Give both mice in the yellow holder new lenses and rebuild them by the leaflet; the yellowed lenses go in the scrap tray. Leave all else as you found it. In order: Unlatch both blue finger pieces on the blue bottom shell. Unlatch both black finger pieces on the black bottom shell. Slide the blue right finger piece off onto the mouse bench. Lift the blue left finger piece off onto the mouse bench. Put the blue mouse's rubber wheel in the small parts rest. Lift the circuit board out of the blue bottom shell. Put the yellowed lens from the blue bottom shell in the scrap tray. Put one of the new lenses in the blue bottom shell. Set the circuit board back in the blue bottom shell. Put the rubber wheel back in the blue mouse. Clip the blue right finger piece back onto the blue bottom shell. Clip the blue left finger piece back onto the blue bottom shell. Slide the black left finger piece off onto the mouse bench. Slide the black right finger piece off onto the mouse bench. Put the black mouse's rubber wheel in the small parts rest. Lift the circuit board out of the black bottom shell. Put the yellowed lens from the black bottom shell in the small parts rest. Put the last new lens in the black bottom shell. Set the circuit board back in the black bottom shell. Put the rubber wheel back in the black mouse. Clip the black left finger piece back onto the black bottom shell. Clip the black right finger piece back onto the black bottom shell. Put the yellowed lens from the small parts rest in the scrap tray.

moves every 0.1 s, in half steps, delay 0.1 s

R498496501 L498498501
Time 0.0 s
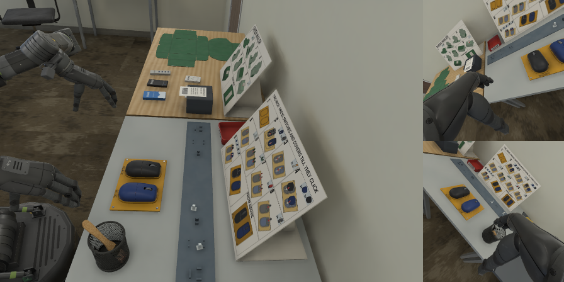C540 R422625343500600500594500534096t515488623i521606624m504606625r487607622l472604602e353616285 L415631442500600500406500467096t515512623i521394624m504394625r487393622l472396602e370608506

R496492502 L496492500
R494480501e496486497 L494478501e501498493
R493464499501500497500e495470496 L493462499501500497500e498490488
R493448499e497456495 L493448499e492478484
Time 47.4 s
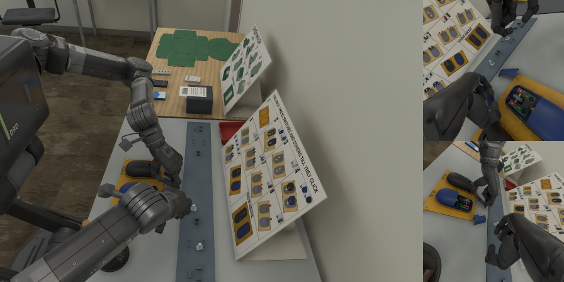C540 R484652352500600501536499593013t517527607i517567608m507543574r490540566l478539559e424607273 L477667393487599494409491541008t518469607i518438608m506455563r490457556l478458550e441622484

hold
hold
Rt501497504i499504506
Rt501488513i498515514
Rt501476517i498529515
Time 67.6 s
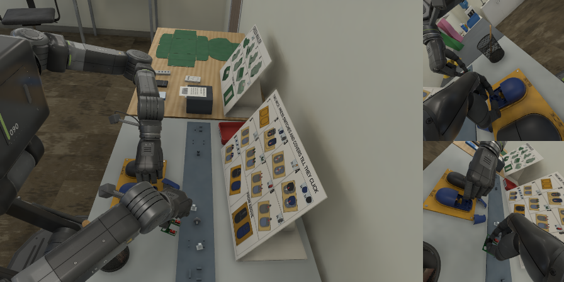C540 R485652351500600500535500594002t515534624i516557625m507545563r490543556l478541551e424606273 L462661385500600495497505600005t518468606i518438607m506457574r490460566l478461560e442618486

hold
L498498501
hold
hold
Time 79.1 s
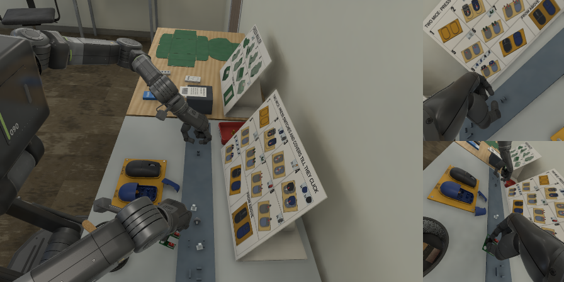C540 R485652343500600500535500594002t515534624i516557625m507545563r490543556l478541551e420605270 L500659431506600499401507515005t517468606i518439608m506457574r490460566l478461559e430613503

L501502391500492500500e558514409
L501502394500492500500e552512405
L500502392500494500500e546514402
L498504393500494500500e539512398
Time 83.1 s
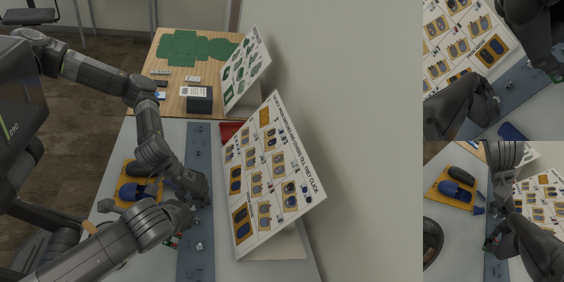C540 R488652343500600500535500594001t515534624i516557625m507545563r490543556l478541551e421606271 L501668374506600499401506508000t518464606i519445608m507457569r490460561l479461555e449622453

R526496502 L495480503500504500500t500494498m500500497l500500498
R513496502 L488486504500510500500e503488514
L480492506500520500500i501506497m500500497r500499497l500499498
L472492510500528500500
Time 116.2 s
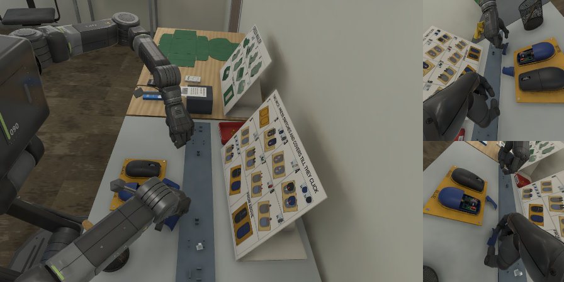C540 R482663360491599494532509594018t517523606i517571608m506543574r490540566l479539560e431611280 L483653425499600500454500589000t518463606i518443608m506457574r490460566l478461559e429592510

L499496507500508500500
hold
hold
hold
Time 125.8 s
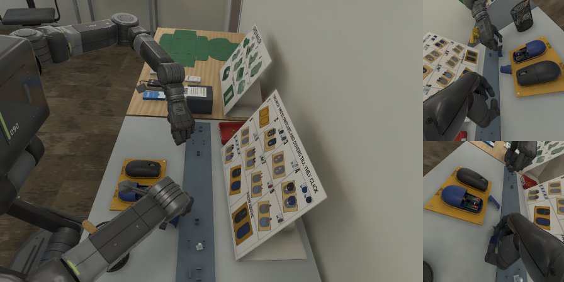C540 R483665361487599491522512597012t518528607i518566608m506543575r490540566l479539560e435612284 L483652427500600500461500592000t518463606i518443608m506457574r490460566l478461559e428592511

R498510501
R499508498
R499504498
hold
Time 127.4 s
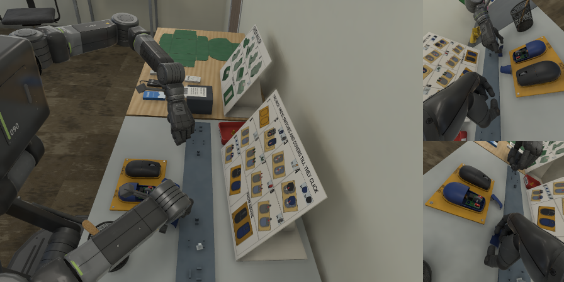C540 R483668361487599491520512597018t517524607i517570608m506543575r490540566l479539560e435613285 L483652427500600500461500592000t518463606i518443608m506457574r490460566l478461559e428592511

R504470503503496496500
R510468506505492493500
R516464510507486487500
R521458514508482485500
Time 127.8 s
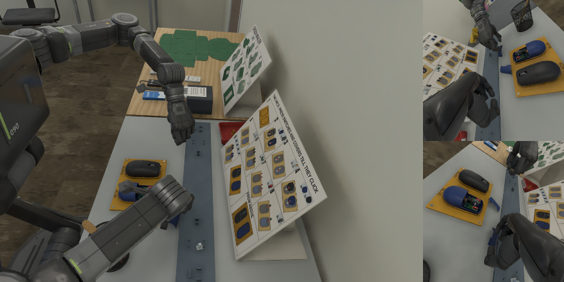C540 R484662362491599493517509598018t517524607i517570608m506543575r490540566l479539560e435611285 L483652427500600500461500592000t518463606i518443608m506457574r490460566l478461559e428592511

R520462512509482486500
R516468510508486489500
R507480505
hold
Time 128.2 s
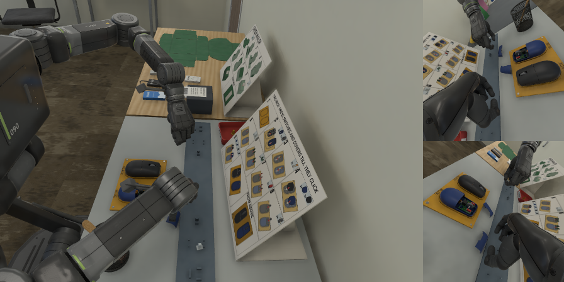C540 R488656364499600497508503600018t517524607i517570608m506543575r490540566l479539560e437610286 L483652427500600500461500592000t518463606i518443608m506457574r490460566l478461559e428592511

R498498501
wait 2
Rt500500501i500501502
Rt501495508i499508510
Rt502482516i498521516
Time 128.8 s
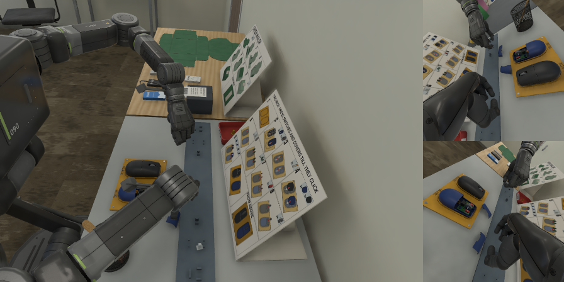C540 R489655365500600498507502600020t517523609i516573612m506543575r490540566l479539560e437610286 L483652427500600500461500592000t518463606i518443608m506457574r490460566l478461559e428592511

Rt499472515i498528513
Rt498471507i500522505
Rt499483501
Rt499493500i501506499
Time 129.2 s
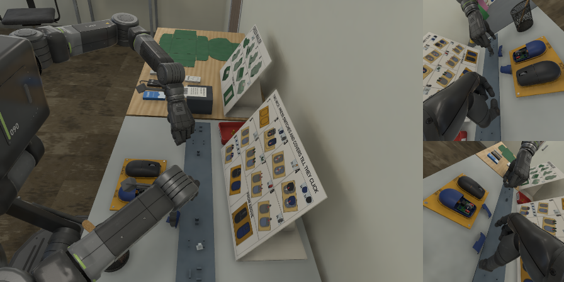C540 R489655365500600498507502600064t516493624i515601625m506543575r490540566l479539560e437610286 L483652427500600500461500592000t518463606i518443608m506457574r490460566l478461559e428592511

Rt499497499
hold
hold
hold
hold
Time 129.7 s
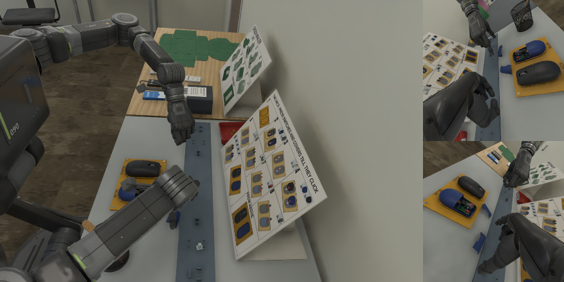C540 R489655365500600498507502600072t516488623i515606624m506543575r490540566l479539560e437610286 L483652427500600500461500592000t518463606i518443608m506457574r490460566l478461559e428592511

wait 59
R497500499t500502501i500499500
R497512499t499512502i499494502
R497524499502498499500t500518502i500489502
R497532499i500485501e498508501
R499530498t500503500i500488500
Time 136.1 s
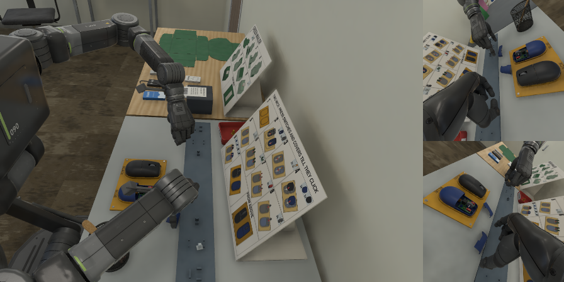C540 R489659365500600498506502600053t515502625i515596626m506543575r490540566l479539560e436612286 L483652427500600500461500592000t518463606i518443608m506457574r490460566l478461559e428592511

R499520498t500502499i500497499
Ri499500500
Rt500506500i500496501m500500499r500500499l500500499
Rt499501500i500498500l499500500
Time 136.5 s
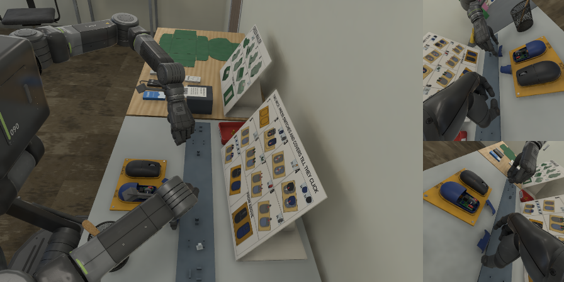C540 R489662364500600498506502600045t516506624i515590625m506543575r490540566l479539560e436613286 L483652427500600500461500592000t518463606i518443608m506457574r490460566l478461559e428592511

hold
R498502501t500498500
R498512501500498500500m500500501l501500500
R496518502r500500501
R496520500
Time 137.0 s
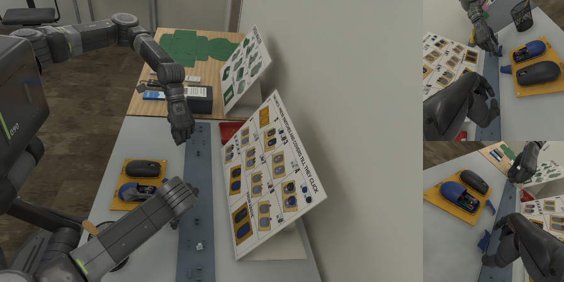C540 R489663365500600498506502600044t515506624i515588625m506543574r490540566l478539560e436613286 L483652427500600500461500592000t518463606i518443608m506457574r490460566l478461559e428592511

R497516499
R497512499
R497508499
hold
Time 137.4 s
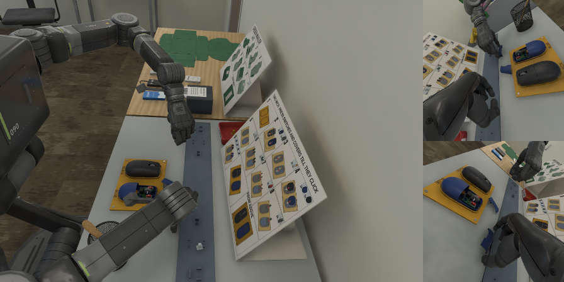C540 R488667365500600498505502600044t515506624i515588625m506543575r490540566l479539560e436615287 L483652427500600500461500592000t518463606i518443608m506457574r490460566l478461559e428592511

hold
hold
Rt500502500i500497500
Rt500508500i500494500
Rt500504500
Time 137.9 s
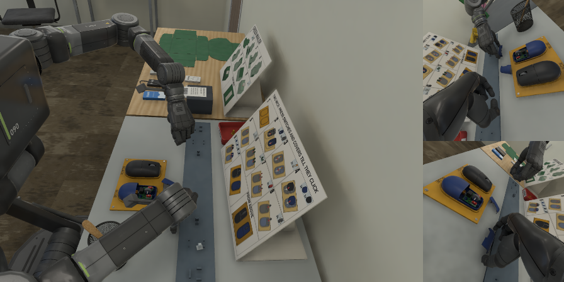C540 R488668365500600498505502600042t515507624i515586625m506543575r490540566l479539560e436615287 L483652427500600500461500592000t518463606i518443608m506457574r490460566l478461559e428592511

Rt500504500i500495500
Rt500503500i500495500
hold
Rt500499500i500499500
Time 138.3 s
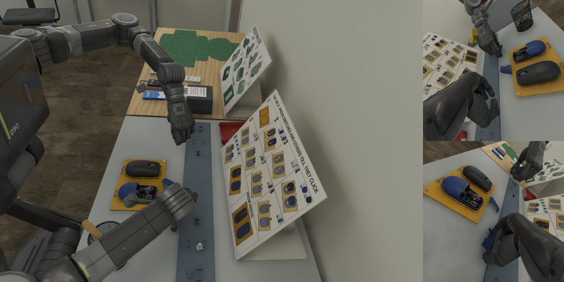C540 R488668365500600498505502600034t515512624i515580625m506543575r490540566l479539560e436615287 L483652427500600500461500592000t518463606i518443608m506457574r490460566l478461559e428592511

Rt500503500i500496500m500500498r500500498l500500499
Rt500504500m500500497r500500497l500500498
Rt500505500i500495500m500500497r500500497l500500497
Rt501506500m500500497r500500497
Rm500500497l500501498
Rt500505499m500500497r500501498
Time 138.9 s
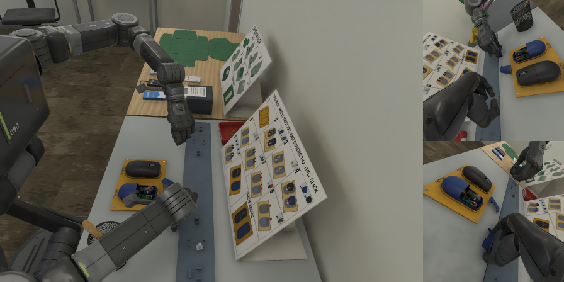C540 R488668365500600498505502600034t515512625i515579626m506543571r490540563l479539557e436615287 L483652427500600500461500592000t518463606i518443608m506457574r490460566l478461559e428592511

Rl500501498
R496498500
R489496501
R485496501500506500500
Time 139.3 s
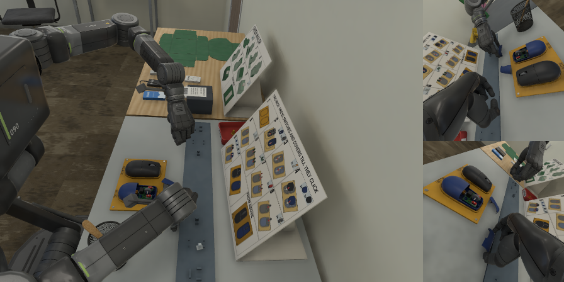C540 R488668365500600498505502600033t515513624i514579626m506543568r490541561l478540555e436615287 L483652427500600500461500592000t518463606i518443608m506457574r490460566l478461559e428592511

R487496500500518500500
R489498501499528498500
R492498502500534500500
R492498502500538500500
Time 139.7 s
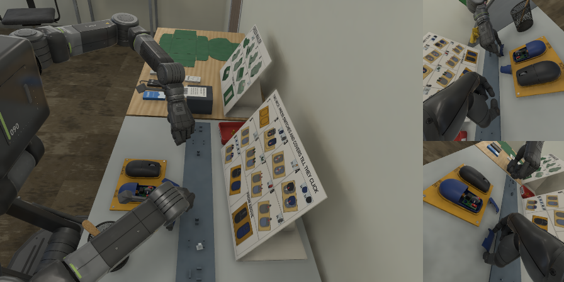C540 R486668365500600498515502599033t515513624i514579626m506543568r490541561l478540555e433615284 L483652427500600500461500592000t518463606i518443608m506457574r490460566l478461559e428592511

R492496502500540500500
R490498503500540500500
R490498503500538500500
R489500501500538500500
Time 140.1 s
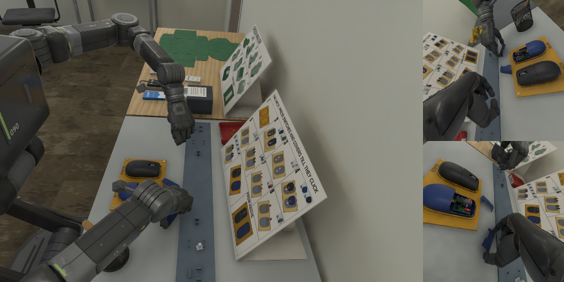C540 R484667365499600498544502590033t515513624i514579626m506543568r490541561l478540555e430615281 L483652427500600500461500592000t518463606i518443608m506457574r490460566l478461559e428592511

R489498501500540500500e493498495
R490498503500540500500
R492496502500540500500
R490500503500538500500
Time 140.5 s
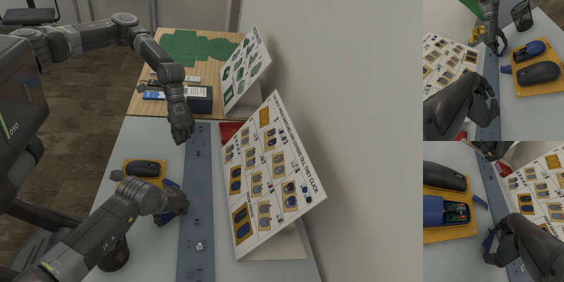C540 R483667365499600498564502577033t515513624i514579626m506543568r490541561l478540555e429614280 L483652427500600500461500592000t518463606i518443608m506457574r490460566l478461559e428592511

R490498503500538500500
R491498505500540500500
R492498502500540500500
R492498502499534498500
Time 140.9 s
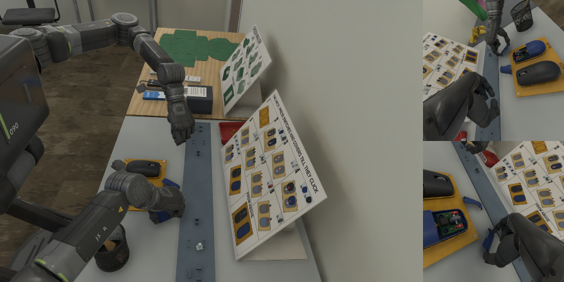C540 R482667366498600499582502557033t515513624i514579626m506543568r490541561l478540555e429617281 L483652427500600500461500592000t518463606i518443608m506457574r490460566l478461559e428592511

R494500501499526498500
R496502502500516500500
Rt500505500i501494499r500500499
R497500499
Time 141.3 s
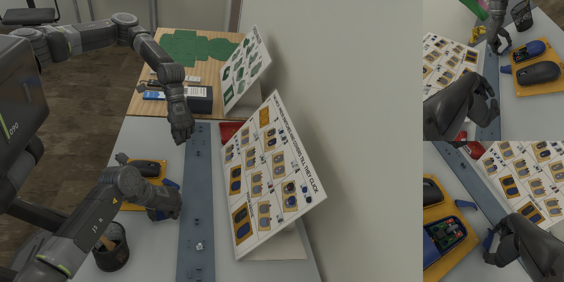C540 R481668366499600499591501541032t515513624i514578626m506543568r490541561l478540555e429620283 L483652427500600500461500592000t518463606i518443608m506457574r490460566l478461559e428592511

hold
hold
Rt500503500i500498500 Lt500506501i499494500
Rt501500500i499500500 Lt500511501i499489500
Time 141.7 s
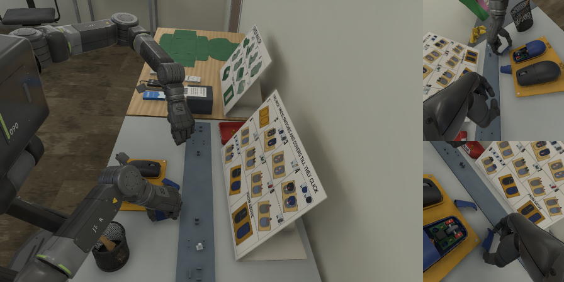C540 R481668366499600499592502540032t515513624i515577625m506543568r490541560l478540554e429620283 L483652427500600500461500592000t518463606i518443608m506457574r490460566l478461559e428592511

Rt500499500i500501500 Lt499511499i498488499
Rt500498500i500502500 Lt499508500i499492500
Rt500498500 Lt499504500
Rt500497500i500503500 Lt500502500i500499500
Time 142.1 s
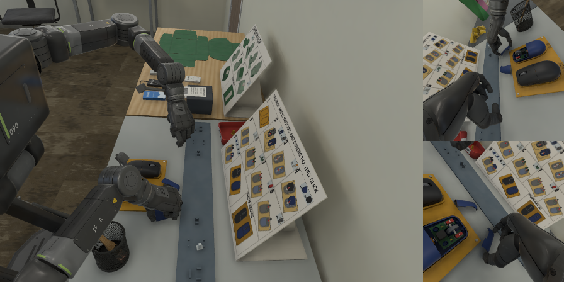C540 R481668366498600499592502540035t515512624i514579625m506543568r490541560l478540554e429620283 L483652427500600500461500592016t517475606i517430608m506457574r490460566l478461559e428592511

Rt500497500i500505500m500500502r500500502l500500502
Rm500500504r500499504
Rm500500505r500499504
Rl500500502
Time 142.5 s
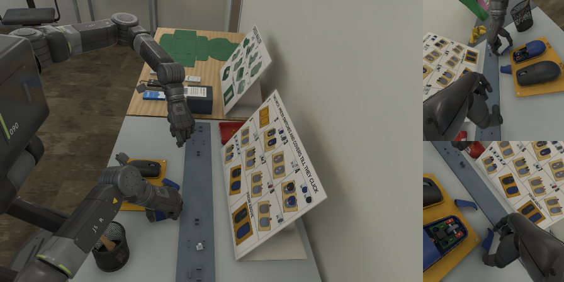C540 R481668366498600499592502540040t515509624i514584625m506543570r490541562l478540556e429620283 L483652427500600500461500592019t517477606i517429608m506457574r490460566l478461559e428592511

Rr500500502 L497500495500496500500
Rm500500501l500500502 L496500488500490500500
R500494500 L494502476501482502500
R500490500l501499502 L493504465501472502500
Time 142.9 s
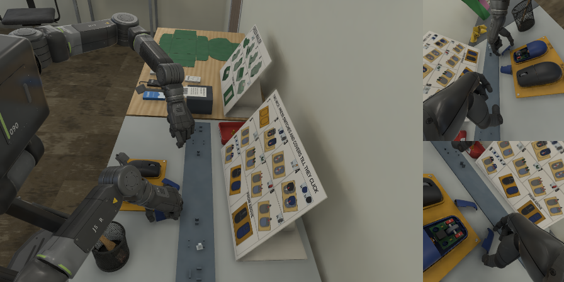C540 R481668366498600499592502540041t515508624i514585625m506543574r490540565l478540558e429620283 L483652426499600500458500591019t517477606i517429608m506457574r490460566l478461559e428592510

R497482499 L492504455501466502500
R497476499 L491504453501462502500
R497468499 L492506450501460502500
R497462499 L492506450501460502500
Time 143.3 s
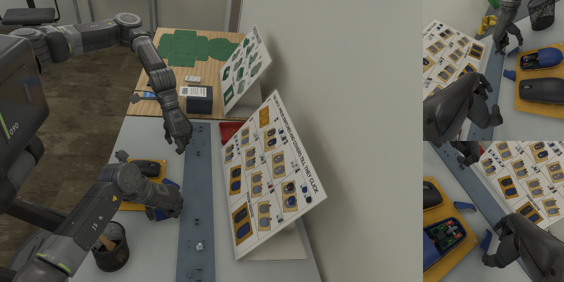C540 R481665366498600499592502540041t515508624i514585625m506543574r490540566l479539560e430619283 L481654419498600500440498580019t517477606i517429608m506457574r490460566l478461559e432591506

R501464497500496500500 L490506451501460502500e535508459
R505470493500488500500e503476489 L491504453500460500500e534506453
R509474486500478500500 L491506453501460502500
R514470479500470500500 L492506450501460502500
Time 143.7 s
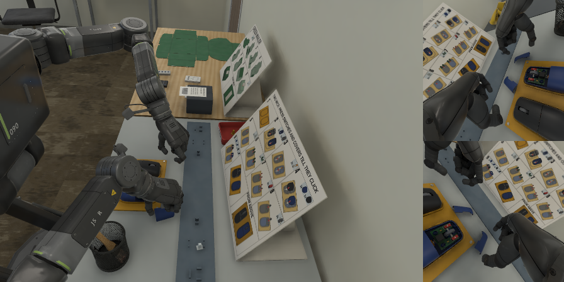C540 R481659366498600499590502543041t515508624i514585625m506543574r490540566l479539560e431616282 L480655409496600500420497561019t517477606i517429608m506457574r490460566l478461559e439593499

R517464476500464500500 L492506450501460502500
R518462475500460500500 L490506451500460500500
R519460476500460500500 L491506453501460502500
R517460477502460499500 L491506453501460502500
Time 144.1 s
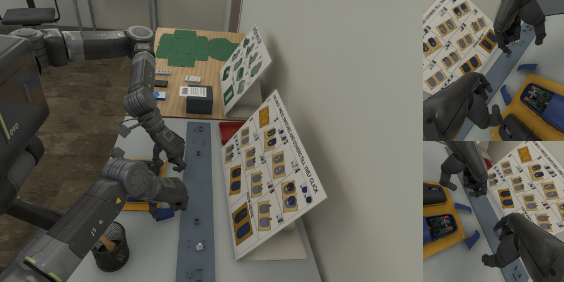C540 R484653361499600498578502563041t515508624i514585625m506543574r490540566l479539560e429610278 L479657399495600499407496537019t517477606i517429608m506457574r490460566l478461559e446596487

R517460477502462499500 L491506453501462502500
R518462475502462499500 L489506454501462502500e524510422
R517462477500462500500 L489508454501460502500e523508418
R517462477499462498500 L492506455503460501500
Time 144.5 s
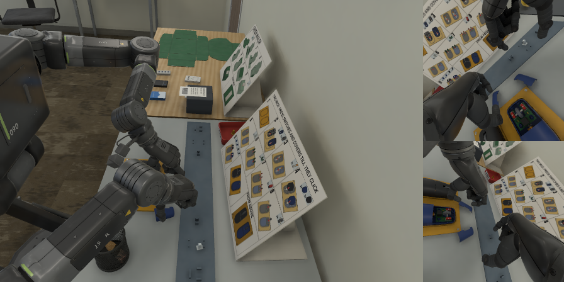C540 R488645356499600499558501581041t515508624i514585625m506543574r490540566l479539560e428606276 L477658390494600498401494511019t517477606i517429608m506457574r490460566l478461559e452599472

R513468482499466498500 L492508455501462502500
R511474487502474499500 L492506455501462502500
R503484494500484500500 L491506453501462502500
R502490499500492500500 L491506453501460502500
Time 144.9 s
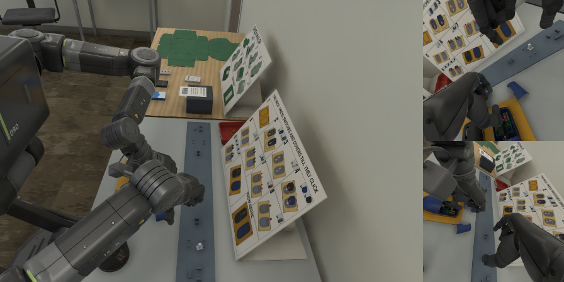C540 R492639352500600500537500593041t515508624i514585625m506543574r490540566l479539560e430604277 L476660379493600497402493480019t517477606i517429608m506457574r490460566l478461559e455603452

L492508459501466502500
L492512468501472502500
L494512480500482500500
hold
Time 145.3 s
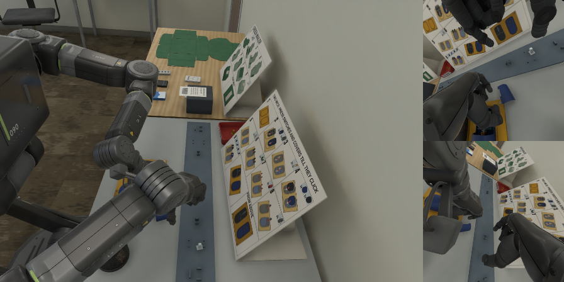C540 R492639352500600500535500594041t515508624i514585625m506543574r490540566l479539560e431604277 L475662372492600497408492461019t517477606i517429608m506457574r490460566l478461559e454606443

hold
hold
hold
L497506499500496500500
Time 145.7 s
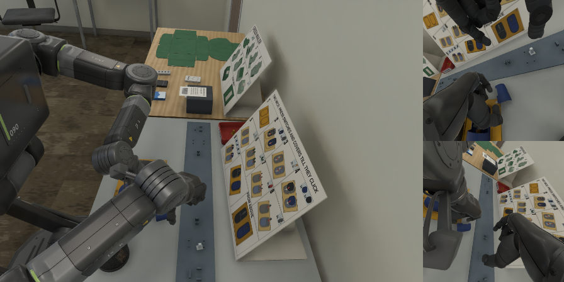C540 R492639352500600499535501594041t515508624i514585625m506543574r490540566l479539560e431604277 L475663370493600496410492458019t517477606i517429608m506457574r490460566l478461559e454607441

L496514497500494500500
L497518499500494500500
L498514501
L498510501
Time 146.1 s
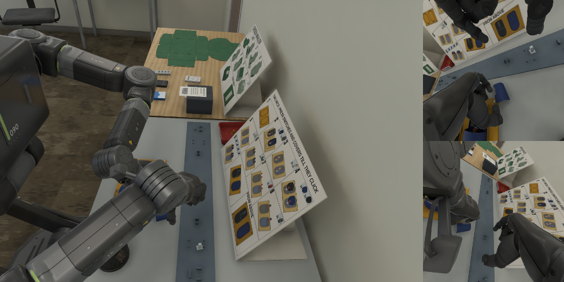C540 R492639352500600499535501594041t515508624i514585625m506543574r490540566l479539560e431604277 L474666370493600496411492455019t517477606i517429608m506457574r490460566l478461559e453608439

hold
hold
hold
Lt500497500i500503500
Lt501492500i501508500
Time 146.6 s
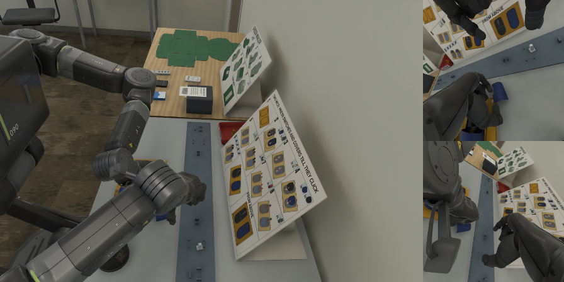C540 R492639352500600499535501594041t515508624i514585625m506543574r490540566l479539560e431604277 L474667370493600496411492455019t517477606i517429608m506457574r490460566l478461559e453609439

Lt500489500i501512500
Lt500491500i501510500
Lt500494500i501505500
Lt500505498i501502498
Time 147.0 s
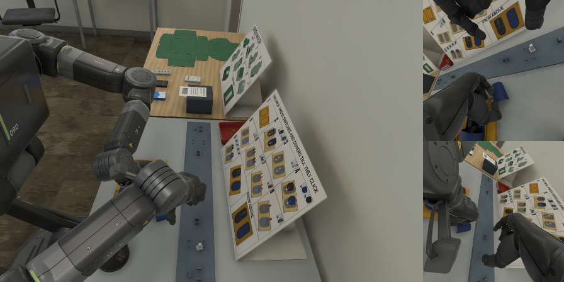C540 R492639352500600499535501593041t515508624i514585625m506543574r490540566l479539560e431604277 L474667370493600496411492455006t517469607i518438609m506457574r490460566l478461559e453609439

L499498503t500503497i501504497m500500498r500500498l501500498
Lt500501497i500504497m500500497r500500497e501492497
Lt500497499i500505498m500500497l501500497
Lm500500497r500500497
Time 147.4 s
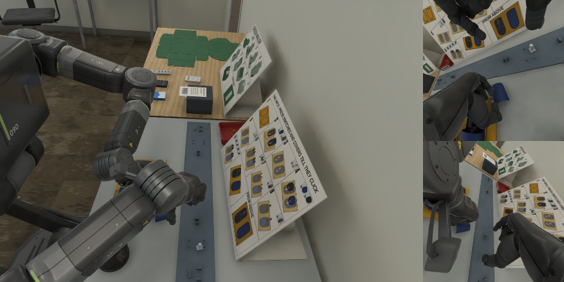C540 R492639352500600499535501593041t515508624i514585625m506543574r490540566l479539560e430604277 L475667370493600496411492455008t517472605i518441607m506457571r490460564l479461558e453608439

Lm500500497r500500497l500500497
Lm500500497
Lm500500497r500500497l500499498
Lm500500497l500499498
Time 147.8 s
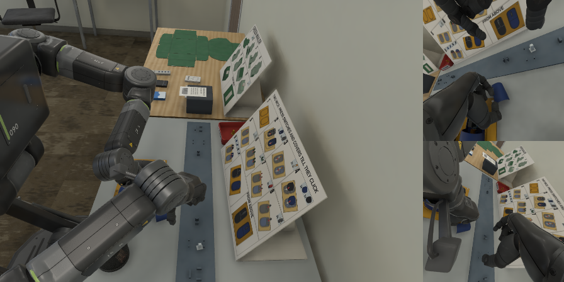C540 R492639352500600499535501593041t515508624i514585625m506543574r490540566l479539560e430604277 L475667370493600496411492455007t517470607i518440608m506457568r491460561l479461555e453608439

L498494501m500500497r500499497l500499498
L498490501
L498484501m500499498r499499498l500499498
L499480503
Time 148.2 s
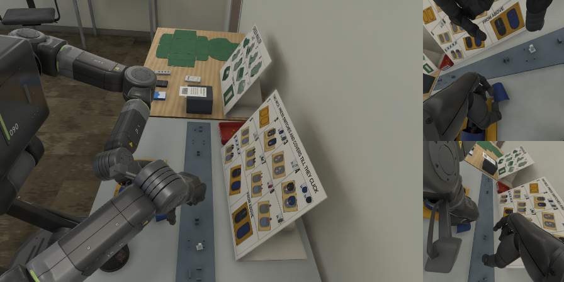C540 R492639352500600499535501594041t515508624i514585625m506543574r490540566l479539560e430604277 L475667370493600496411492455007t517470607i518440608m507457565r491459558l479460552e453608439

L497478508500504500500
L493482517502514499500i501506498m500499499r500498499
L490482528504524498500
L486482537504530498500
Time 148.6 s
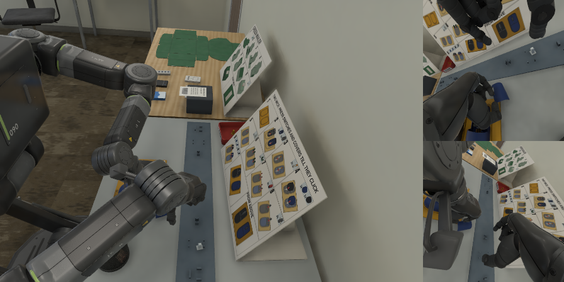C540 R492639352500600499535501594041t515508624i514585625m506543574r490540566l479539560e430604277 L474663371493600497410492458008t517470607i518440608m506456563r490458556l478459551e454606441

L487478543504534498500
L485478544503538496500
L486480539503534496500e501474558
L487484532502526499500e500476543
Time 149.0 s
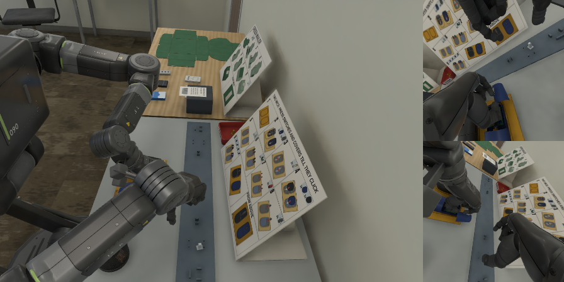C540 R492639352500600499535501594041t515508624i514585625m506543574r490540566l479539560e430604277 L471659380495600501402495483008t517470607i518440609m506455563r490457556l478459551e455601455

L492488520502516499500
hold
L497498504500502500500
hold
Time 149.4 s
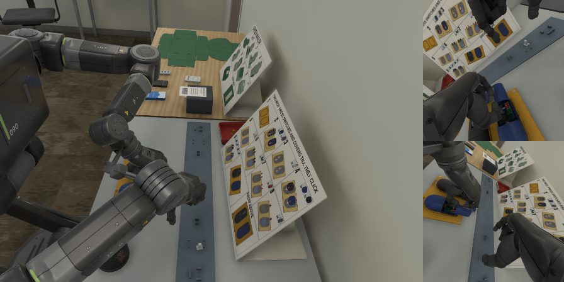C540 R492639352500600499535501594041t515508624i514585625m506543574r490540566l479539560e430604277 L470658383496600502400496492008t517470607i518440609m506455563r490457556l478459551e455599459

hold
L481498508492502497500
L465498511486502496500
L456502512486502494500
